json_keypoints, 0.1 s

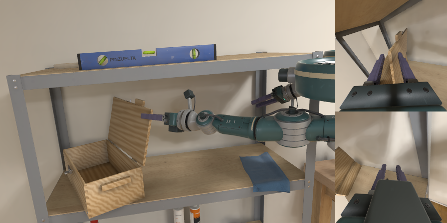R 505 -251 235, 91 -6 -40, -29 -79 -54, 29. L 698 289 291, 100 -2 -3, -3 -96 -26, 39. Camera 121 933 510, 59 -77 -23, -80 -60 -7
{"right": {"points": [395.5, -243.6, 283.4, 512.2, -231.4, 248.4, 498.3, -269.9, 222.2]}, "left": {"points": [577.7, 290.9, 293.8, 696.8, 260.1, 282.9, 698.4, 317.0, 298.3]}}

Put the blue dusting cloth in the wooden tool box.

{"right": {"points": [395.4, -243.8, 283.3, 512.1, -231.5, 248.2, 498.2, -270.0, 222.0]}, "left": {"points": [577.7, 289.7, 292.8, 697.5, 278.7, 287.0, 697.8, 298.0, 292.2]}}
